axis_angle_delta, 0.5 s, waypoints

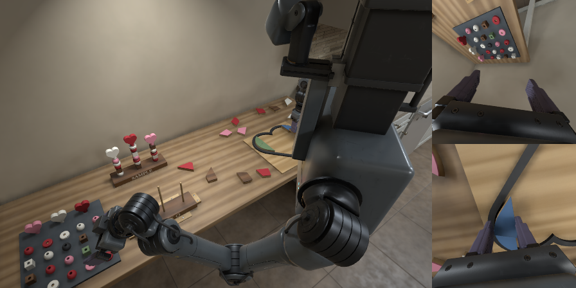R 66 -669 56, 0 0 -100, 66 75 1, 44. L 578 332 298, 70 11 -71, -27 95 -12, 94. Base. Camera 178 566 903, 22 -74 -64, -96 -28 -1

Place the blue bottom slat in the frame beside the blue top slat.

right position: -0.1 -0.2 -2.0; rotation: 0.12 0.14 -0.98 0.2; gripper: 3.7
left position: 0.0 0.0 0.0
base: 0.0 0.0 0.0
